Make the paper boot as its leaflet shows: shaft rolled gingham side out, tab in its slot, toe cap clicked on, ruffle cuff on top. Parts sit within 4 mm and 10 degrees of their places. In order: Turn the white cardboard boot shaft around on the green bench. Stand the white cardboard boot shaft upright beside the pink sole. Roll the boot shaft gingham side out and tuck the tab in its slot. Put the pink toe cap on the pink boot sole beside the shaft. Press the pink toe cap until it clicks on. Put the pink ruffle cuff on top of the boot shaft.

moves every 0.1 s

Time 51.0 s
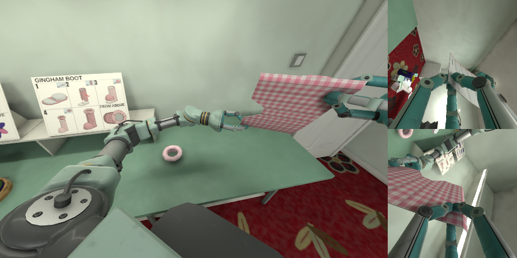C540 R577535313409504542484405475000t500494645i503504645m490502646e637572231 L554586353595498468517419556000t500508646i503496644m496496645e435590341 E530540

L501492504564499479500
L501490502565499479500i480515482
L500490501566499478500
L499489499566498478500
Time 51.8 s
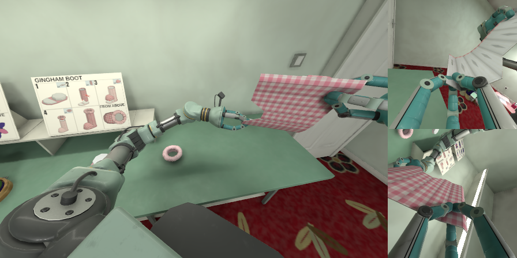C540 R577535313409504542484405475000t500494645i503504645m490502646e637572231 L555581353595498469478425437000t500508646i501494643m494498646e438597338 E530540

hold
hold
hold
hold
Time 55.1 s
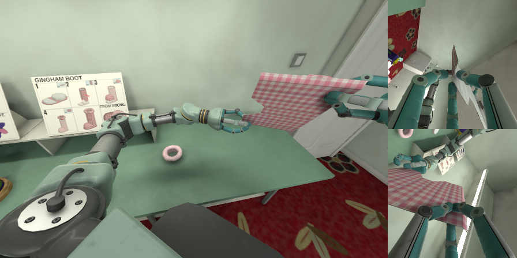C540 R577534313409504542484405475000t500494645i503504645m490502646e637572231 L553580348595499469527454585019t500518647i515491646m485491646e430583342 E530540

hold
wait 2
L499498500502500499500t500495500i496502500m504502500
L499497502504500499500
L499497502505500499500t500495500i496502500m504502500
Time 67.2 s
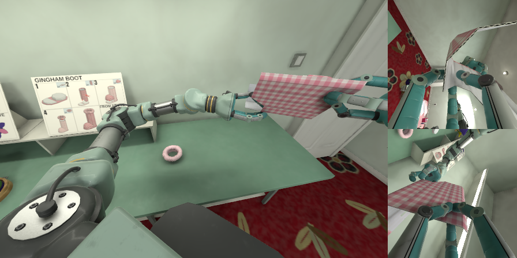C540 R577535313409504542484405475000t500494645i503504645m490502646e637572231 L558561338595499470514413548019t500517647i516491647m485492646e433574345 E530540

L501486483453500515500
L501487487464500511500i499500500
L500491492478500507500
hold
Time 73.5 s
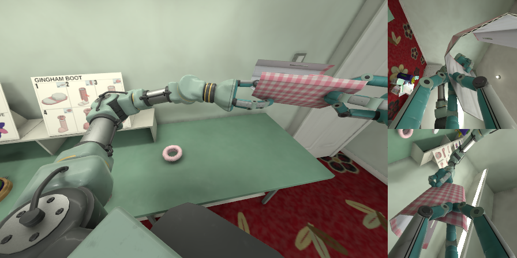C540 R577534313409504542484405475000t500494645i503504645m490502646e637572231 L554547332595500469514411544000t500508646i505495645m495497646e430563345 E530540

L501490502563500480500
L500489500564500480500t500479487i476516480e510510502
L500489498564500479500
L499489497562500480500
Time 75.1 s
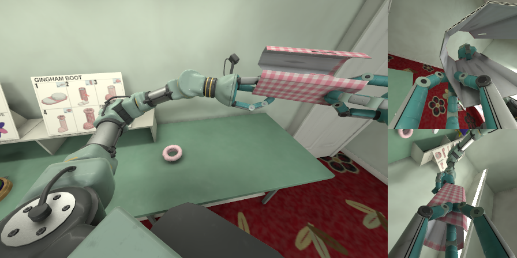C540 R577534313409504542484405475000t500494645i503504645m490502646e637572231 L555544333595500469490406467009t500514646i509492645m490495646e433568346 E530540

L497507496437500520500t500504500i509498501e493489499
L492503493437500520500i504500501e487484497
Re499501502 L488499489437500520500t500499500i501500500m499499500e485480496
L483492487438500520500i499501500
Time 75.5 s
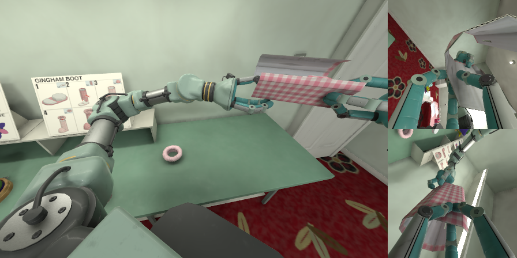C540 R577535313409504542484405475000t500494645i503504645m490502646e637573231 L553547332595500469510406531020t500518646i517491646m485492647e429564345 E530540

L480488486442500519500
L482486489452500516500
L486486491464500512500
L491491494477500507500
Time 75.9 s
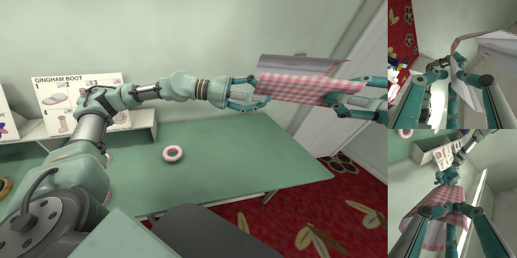C540 R577535313409504542484405475000t500494645i503504645m490502646e637573231 L549543329595500469523435572019t500517646i516491646m485492646e423556343 E530540

hold
L498497498
hold
hold
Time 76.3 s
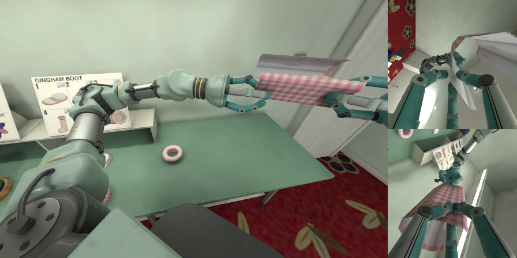C540 R577535313409504542484405475000t500494645i503504645m490502646e637573231 L547542328595500470526448581019t500517646i516491646m485492646e422555342 E530540

hold
L499497499498500502500t500496500i496502500m504502500
L499497499496500503500
L500496500497500503500t500496500m504502500
L500497499499500502500t500496500i496502500m504502500
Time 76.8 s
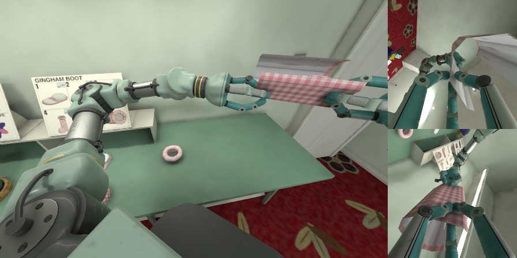C540 R577535313409504542484405475000t500494645i503504645m490502646e637573231 L547542328595501469527451583012t500513646i512493646m488493647e422553342 E530540

L500498499503500500500t500496500i496502500m504502500
L500498499505500499500t500496500m504502500
L500498500510500497500t500496500i496502500m505503500
L500497501517500495500t500501500i496502500m505503500
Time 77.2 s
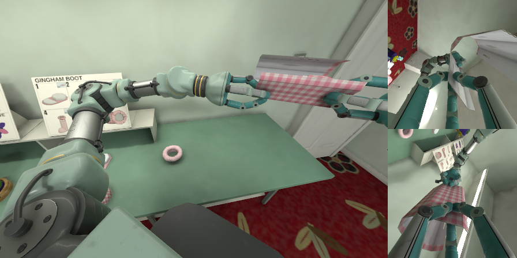C540 R577535313409504542484405475000t500494645i503504645m490502646e637573231 L547541328595502469527446580004t500510647i509494647m492495647e422553342 E530540

L501496503530501490500t500499499i499501499m502502498
L501494504542501486500t500490495i490507493m511507492
L501493504552501483500t500482490i480512485m520512484
L501492504558501481500t500477486i475515479m525515479
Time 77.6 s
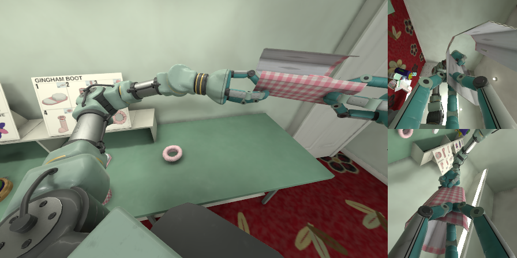C540 R577535313409504542484405475000t500494645i503503645m491502646e637573231 L548540330595502469518415550000t500509646i506495645m495497645e423556343 E530540

L501491503561501480500t500479487
L501490502563501480500t500479487
L500489500563501480500
L499489499563501480500e510509503
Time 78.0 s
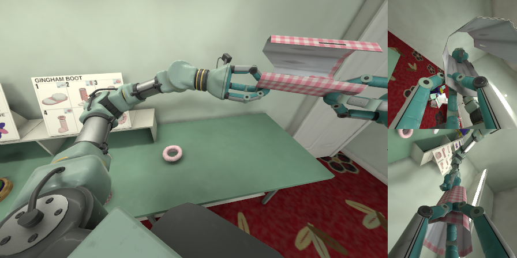C540 R577535313409504542484405474000t500494645i504503645m491502646e637573231 L548538331595502469501400496000t500508646i505494645m495498645e426560344 E530540

L499489497562501480500i478516481
L499490496558501481500
L499491496549501484500
L499494496537501488500
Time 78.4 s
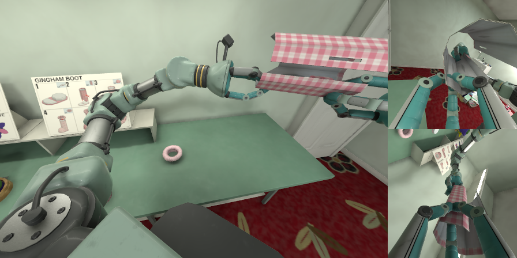C540 R577535313409504542484405474000t500494645i504503645m491502646e637573231 L548535330595502469481426436000t500508646i505494645m495498645e428562345 E530540

L499496497523500492500
L499497498511500496500t500484491i483512487m519511486
L499499499498500500500t500495497i494504496m507504496
L499501499487500504500t500501500i501500500m499500500
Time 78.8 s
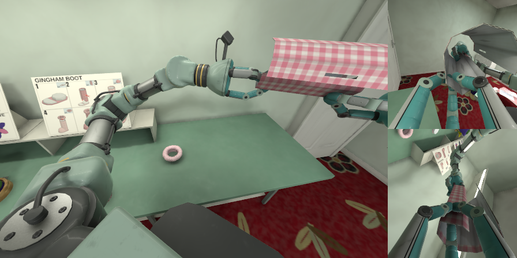C540 R577535313409504542484405475000t500494645i504503645m491502646e637573231 L548534330595502469478435427000t500509646i505494645m494497646e428563345 E530540

L500504500472500509500t500502500i502499500m498499500
L500506501459499513500t500503500i503499500m497499500
L500507501448499517500t500503500i504499500m497498500
L500508501443499519500t500507499i508498500m494496500e495490499
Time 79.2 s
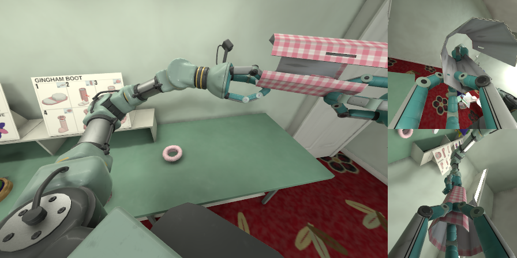C540 R577535313409504542484405475000t500494645i504503645m491502646e637573231 L548536330595502469489409460007t500513647i508492645m491496646e427563344 E530540

L498508500442499519500t500507500i510499501m494496501
L494507500444499518500t500504500i509499501
L486505502454499515500i504500502m497498501
R499499499 L477503505466499511500i500500501
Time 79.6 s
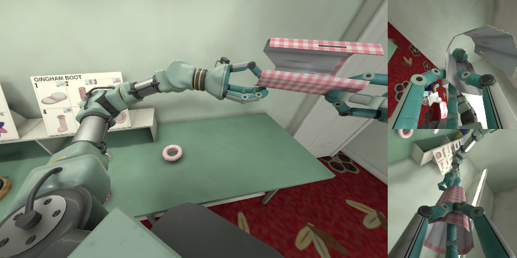C540 R577534313409504542484405475000t500494645i504503645m491502646e637572231 L546538331595502469506401514020t500518646i517491647m486492647e424559343 E530540

R499502499499501500500 L468503509m499499500
R498506499498501501500 L464503512494500502500t500502500i501499500m497498500
R497513499497501501500 L469499515509501497500
R496520500495501501500 L478495518522502492500
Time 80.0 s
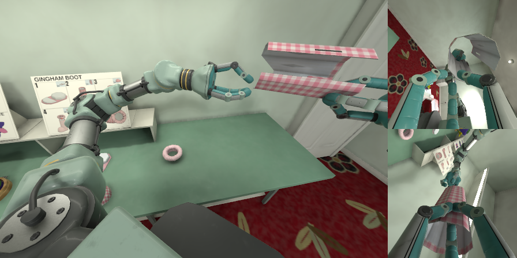C540 R577535313410504543484404476000t500494645i504503645m491502646e637573231 L537539334595502469509403523022t500519646i517490647m484491647e416561340 E530540

R496526500494502501500 L490489520535503487500
R496529500493502502500 L500484522545503484500
R496529500493502502500 L506481524550503482500e526508511
R496528500493502502500 L508481524549502482500
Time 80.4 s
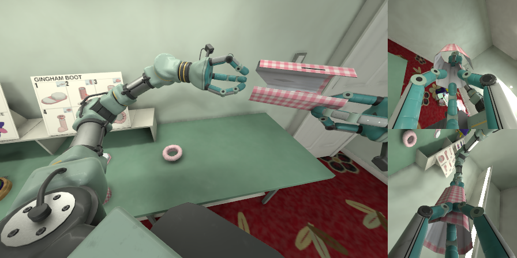C540 R576544314410506544486403483000t500494645i504503645m491502646e637577228 L536535341594501467495401483024t500520646i518490647m483490647e419565341 E530540

R496523499 L507484521542502485500
R496518499496501501500 L505488516532501488500
L503492509520501492500
L502495504
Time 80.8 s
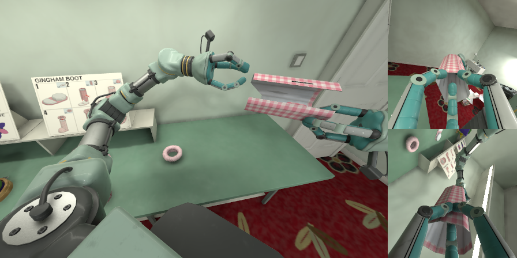C540 R575552314411507545487402488000t500494645i504503645m491502646e637580226 L537532347594500465481417447024t500520646i518490647m483490647e425567343 E530540

hold
hold
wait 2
L501499498
L503500497500500501500t500498500i498502500m502501500
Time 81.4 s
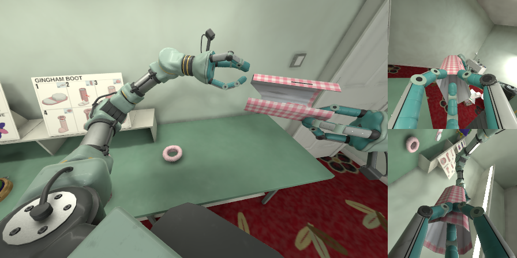C540 R575552314411507545487402488000t500494645i504503645m491502646e637580226 L538532347594500465480419445024t500520646i518490647m483490647e426567344 E530540

L508500495t500496498i493504497m506503497
L513500493501501501500t500498500i498501500m502501500
L519499490t500495498i493504497m507504497
L525499488t500500501i499500501m500500501
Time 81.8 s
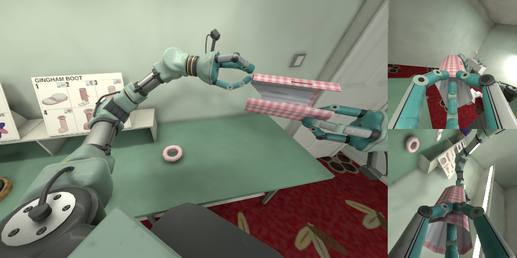C540 R575552314411507545487402488000t500494645i504503645m491502646e637580226 L541532346594501465480419445016t500517646i514492646m486492646e429567345 E530540

L528499487t500497501i497502501m503501501
L529500487
L525499489t500496501i497502501m503501501
L519499491t500495500i495503500m504503500
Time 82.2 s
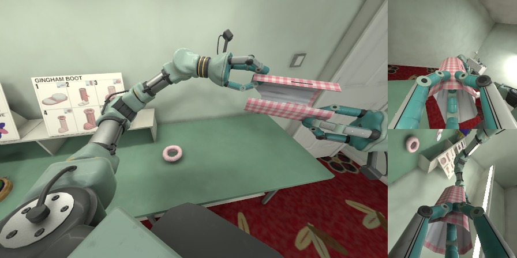C540 R575552314411507545487402488000t500494645i504503645m491502646e637580226 L549533343593501464480419445011t500514647i511494647m489493647e435566346 E530540

L511499494t500495500i495503500m504503500
L505499496501500500500t500495500i495503500m505503500
R499499499 Lt500495500i495503500m501500500
L500499498503500499500t500498499i496502498m503502498
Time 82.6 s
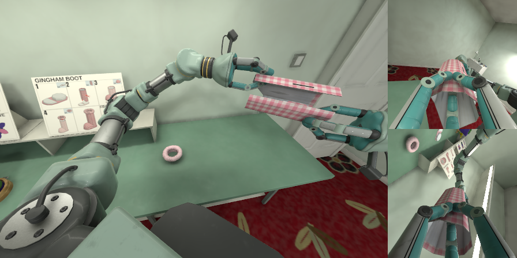C540 R575552314411507545487402488000t500494645i503503645m491502646e637580226 L552533341593502464480419444002t500508647i507497648m491495648e437565347 E530540

L499498497506500498500t500491494i486507490m514508491
L498497496511500495500t500484489i477512482m523514483
L497496493520500492500t500479486i473515477m528516478
L496495491529501489500
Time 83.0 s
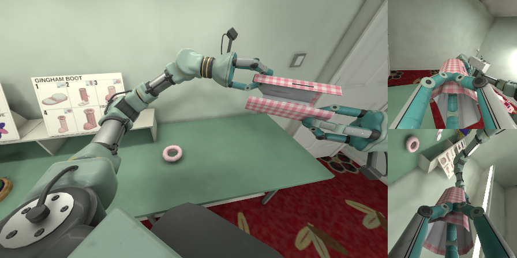C540 R575552314411507545487402488000t500494645i503503645m491502646e637580226 L552532341593501464477426437000t500507645i505498646m493496646e438566347 E530540

L496495489537501486500
L496495488542501484500e502505500
L496495488544501483500
L495495489544500483500
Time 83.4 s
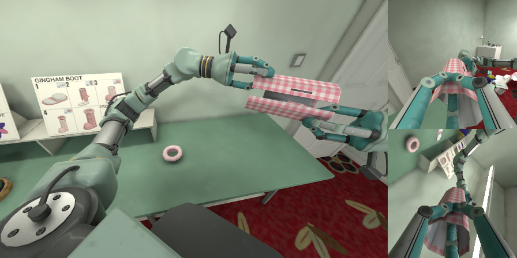C540 R575552314411507545487402488000t500494645i504503645m491502646e637580226 L551531337593502464467466412000t500507645i505498646m493496646e438567347 E530540

L495497489541500484500
L496500490535500486500
L496504490526501490500
L496506492516501494500
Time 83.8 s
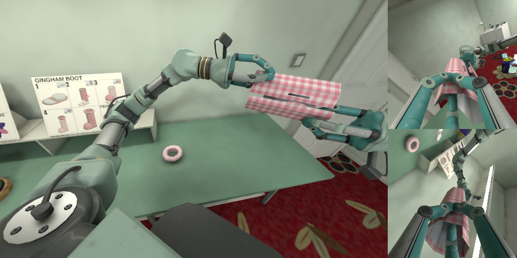C540 R575552314411507545487402488000t500494645i504503645m491502646e637580226 L550531335593501464464501407000t500507645i505498646m493496646e437569347 E530540

L497507493
L498506495504500499500
hold
hold
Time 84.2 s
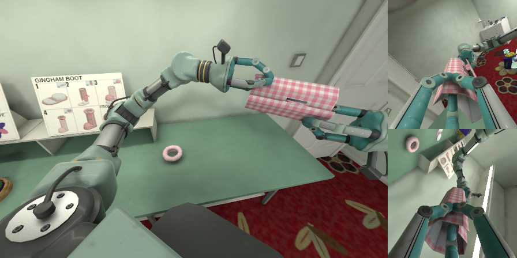C540 R575552314411507545487402488000t500494645i503503645m491502646e637580226 L549534334593502464464509407000t500507645i505498646m493496646e437571346 E530540

L499500498
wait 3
L499499498
L499499497
L498499495499500500500
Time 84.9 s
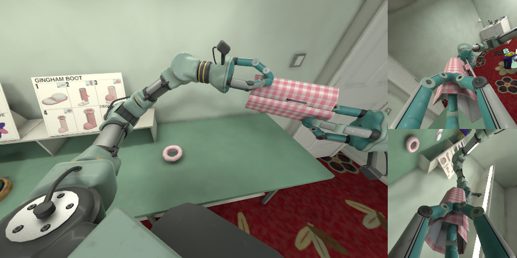C540 R575552314411507545487402488000t500494645i503503645m491502646e637580226 L549534333593502464464509407000t500507645i505498646m493496646e436571346 E530540

L497500494
L497501493
L497501494
L497500493
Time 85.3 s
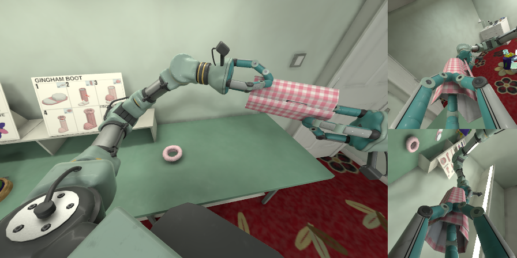C540 R575552314411507545487402488000t500494645i503503645m491502646e637580226 L549534332593502464464508407000t500507645i505498646m493496646e435572346 E530540

L497499493
L497498493
L497497493
L498496494
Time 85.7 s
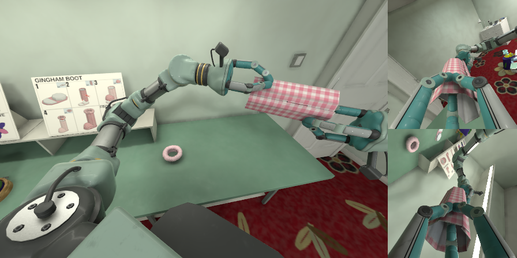C540 R575552314411507545487402488000t500494645i504503645m491502646e637580226 L548534330593502464464508407000t500507645i505498646m493496646e434571346 E530540

L498497495
hold
hold
L500499500
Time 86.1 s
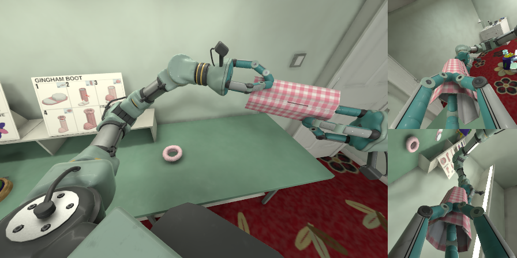C540 R575552314411507545487402488000t500494645i504503645m491502646e637580226 L548534330593502464464508407000t500507645i505498646m493496646e434571346 E530540

L501500502
hold
hold
L500499500
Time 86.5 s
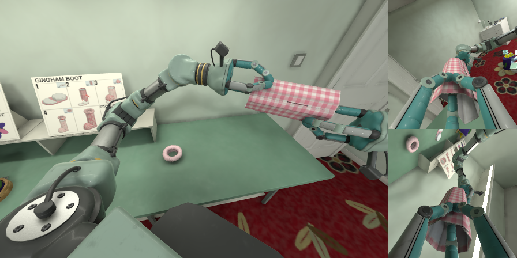C540 R575552314411507545487402488000t500494645i504503645m491502646e637580226 L548534330593502464464508407000t500507645i505498646m493496646e434571346 E530540

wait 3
Lt500483489i477513481m524513481
Lt500493495i488506491m513507491
Lt500505500i503497499m499499499
Lt500509501i508494500m494496500
Lt500509502i508494501m493495501
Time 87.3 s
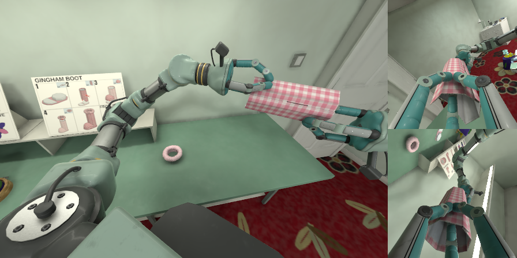C540 R575552314411507545487402488000t500494645i503503645m491502646e637580226 L548534331593502464464508407008t500513646i509495645m489494646e435571346 E530540

Lt500507502i507495502m494495501
Lt500502501i503498501m497498501
hold
L497499499t500507500i507496500m494497500
L493498501t500511500i510494500m491495500
